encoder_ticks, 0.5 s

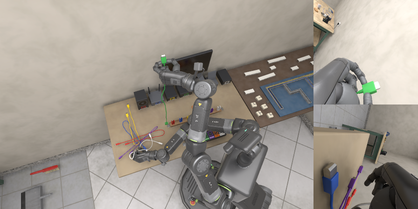R joints 72 -7 -93 69 0 -54 11, 601 178 48, 85 -25 -46, 28 96 0, 31, tips 15 15 124, 15 78 125, 6 43 73, -10 40 63, -22 39 59. L joints 148 -7 -71 38 59 -79 130, 526 -76 787, 74 -66 -14, -66 -75 7, 8, tips 18 -30 107, 19 -61 109, 7 -45 63, -10 -43 56, -22 -42 51. Torso joints 249. Base. Camera 223 415 1461, 28 -39 -88, -85 -53 -4
2870,1970,986,2837,2047,1433,2178,31,15,15,124,15,78,125,6,43,73,-10,40,63,-22,39,59,3735,1970,1244,2485,2722,1153,3529,8,18,-30,107,19,-61,109,7,-45,63,-10,-43,56,-22,-42,51,249,0,0,2048

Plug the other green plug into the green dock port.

2834,1976,1024,3040,2018,1207,2155,29,15,16,124,15,78,125,6,43,73,-10,40,66,-21,39,59,3735,1970,1243,2484,2722,1153,3529,0,18,-41,101,21,-48,101,7,-45,63,-11,-42,56,-22,-42,51,249,0,0,2048
